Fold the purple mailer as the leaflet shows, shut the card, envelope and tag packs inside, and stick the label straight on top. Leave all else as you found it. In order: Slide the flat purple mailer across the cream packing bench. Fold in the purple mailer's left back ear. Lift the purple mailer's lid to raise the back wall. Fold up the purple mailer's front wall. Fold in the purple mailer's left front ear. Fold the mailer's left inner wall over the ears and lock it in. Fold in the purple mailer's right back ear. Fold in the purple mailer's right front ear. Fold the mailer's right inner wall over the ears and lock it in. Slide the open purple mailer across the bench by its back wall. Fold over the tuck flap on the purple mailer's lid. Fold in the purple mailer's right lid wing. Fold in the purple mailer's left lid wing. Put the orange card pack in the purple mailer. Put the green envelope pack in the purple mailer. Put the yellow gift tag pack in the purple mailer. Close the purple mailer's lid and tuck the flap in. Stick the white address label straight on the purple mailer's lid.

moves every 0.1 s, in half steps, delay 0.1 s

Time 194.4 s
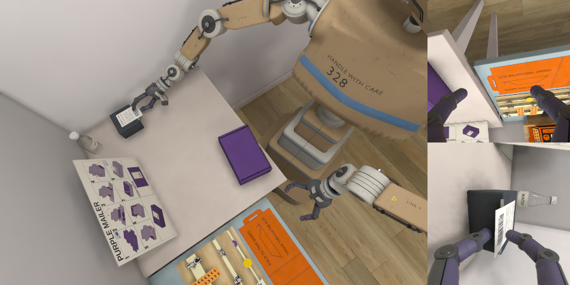C570 R398721369422538450468407480020t500482646i500518646e491654418 L559715265454587479540500409091t500554646i500447647e628644242

hold
R505494497
R505492496
Re499500487
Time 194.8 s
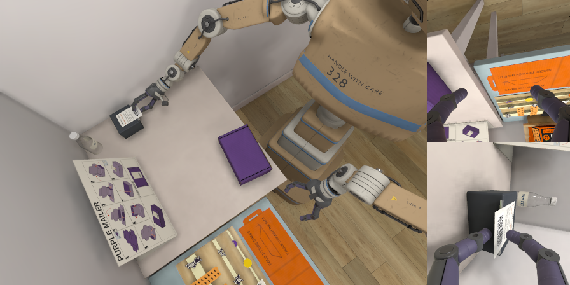C570 R399721369422538450468407480020t500482646i500518646e490654418 L559715265454587479540500409091t500554646i500447647e628644242

hold
hold
hold
R504496500t500506500i500495500
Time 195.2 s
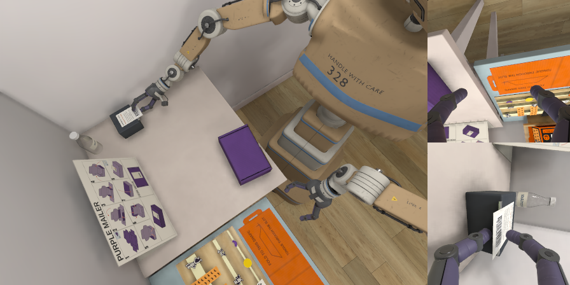C570 R399720369422537450468407480020t500482646i500518646e490653417 L559715265454587479540499409091t500554646i500447647e628644242

hold
Rt500506500
Rt500506500i500495500
Rt500506500i500495500
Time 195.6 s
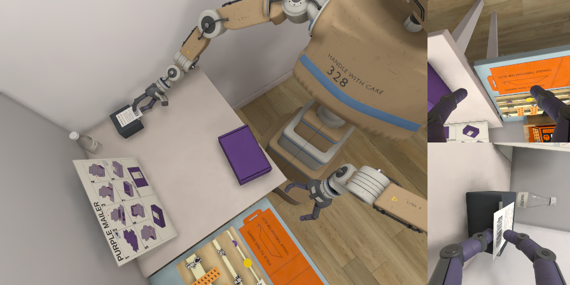C570 R399720369422538450468407480009t500488646i500514646e490653417 L559715265454587479540500409091t500554646i500447647e628644242

Rt500506500i500495500
Rt500505500i500495500
Ri500495500
Rt500503498i500496498
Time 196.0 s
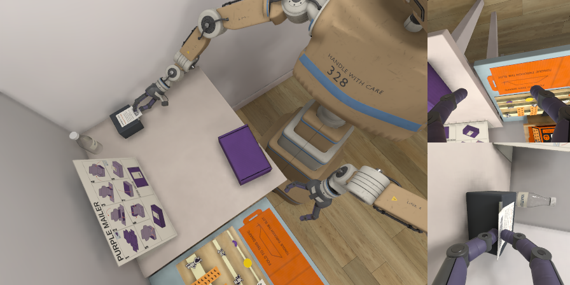C570 R399720369422538450468407480000t500494647i500509647e490653417 L559715265454587479540500409091t500554646i500447647e628644242

Rt500507496i500489495
Rt500512493i500483491
Rt500513493i500481490
hold
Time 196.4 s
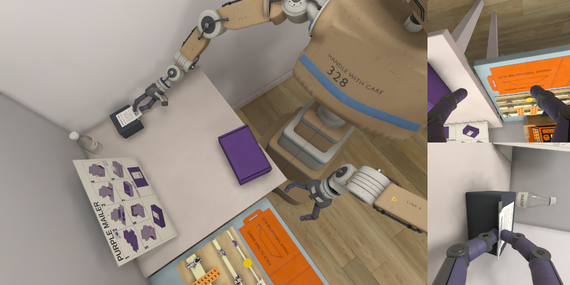C570 R398720369422537450468407480000t500495646i500508646e490653417 L558715265454587479540500409091t500554646i500447647e628644242

R505492502
R508484503t500512494
R511472504
R511462506t500511495
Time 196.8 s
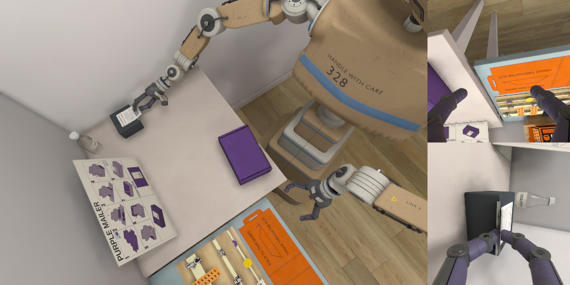C570 R399719369422538450468407480000t500496645i500508646e490652418 L558715265454587479540500409091t500554646i500447647e628644242

R511456504
R508452503
R508448503
R509448505
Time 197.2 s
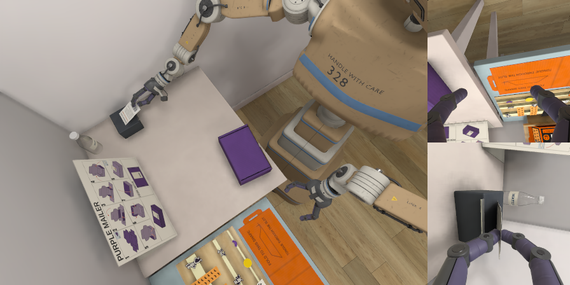C570 R400711370422538450468407480000t500496645i500508646e489645425 L559715265454587479540500409091t500554646i500447647e628644242

R509446505
R510448502
R508456503
R505476502
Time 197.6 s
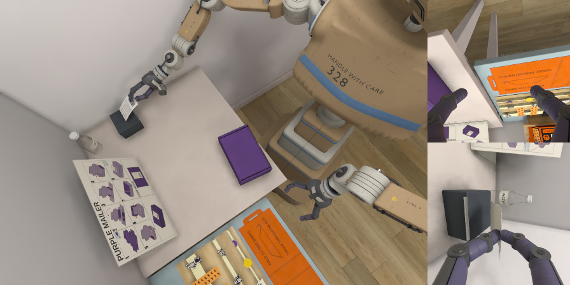C570 R402701370422538450468407480000t500496645i500508646e491638432 L559715265454587479540500409091t500554646i500447647e628644242

hold
hold
hold
hold
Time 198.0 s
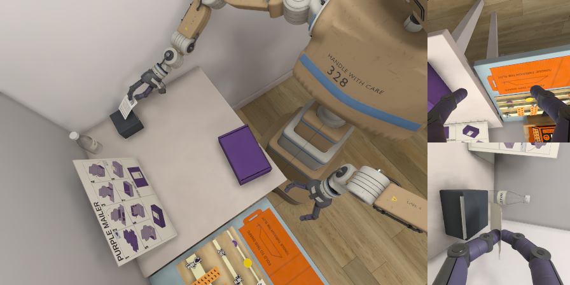C570 R402699371422538450468407480000t500496645i500508646e491637433 L558715265454587479540500409091t500554646i500447647e628644242

R504496503
hold
hold
hold
R536496479
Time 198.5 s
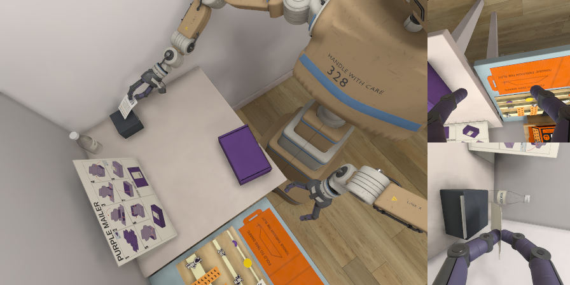C570 R402699371422538450468407480000t500496645i500508646e491637433 L559715265454587479540500409091t500554646i500447647e628644242

R568496457
R585494447
R584494449e496498495
R587494450
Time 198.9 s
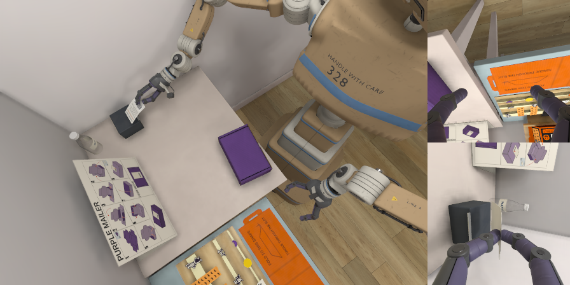C570 R413699364422538450468407480000t500496645i500508646e492636435 L559715265454587479540500409091t500554646i500447647e628644242

R586492453498500501500
R591492457
R588488461
R589484463
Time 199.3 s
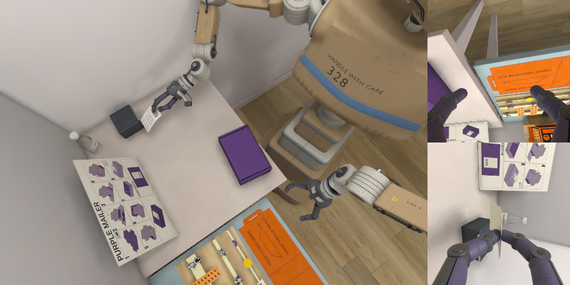C570 R430698354422537450468407480000t500496645i500508646e492636435 L559715265454587479540500409091t500554646i500447647e628644242

R591480464
R590478466
R585478469501498502500e488536450
R553486482e490526460
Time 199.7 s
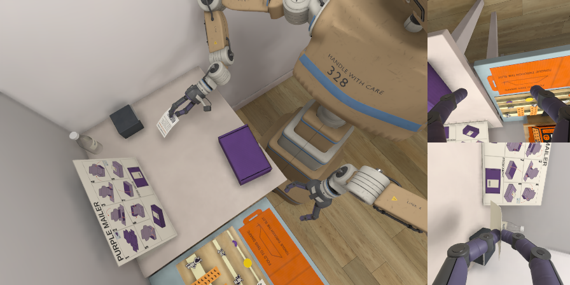C570 R449695347422538450468407480000t500496645i500508646e491640430 L559715265454587479540500409091t500554646i500447647e628644242

hold
hold
hold
hold
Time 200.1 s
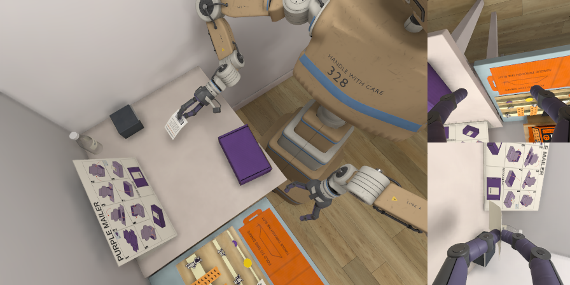C570 R455693344422537450469407480000t500496645i500508646e490644426 L559715265454587479540500409091t500554646i500447647e628644242

R504496500 B499502494
B497506484
B494510472
B492514461
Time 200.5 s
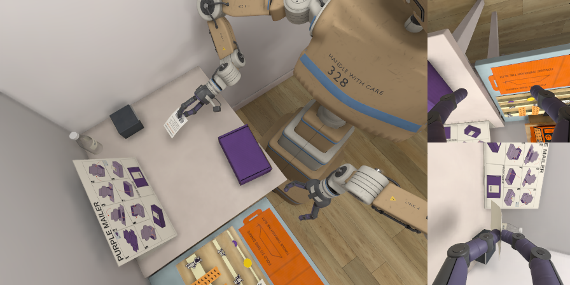C570 R456693347421537451468407480000t500496645i500508646e492644428 L558715266454587480539500408091t500554646i500447647e627644242

B491518451
B489522440
B487525433
B486527426
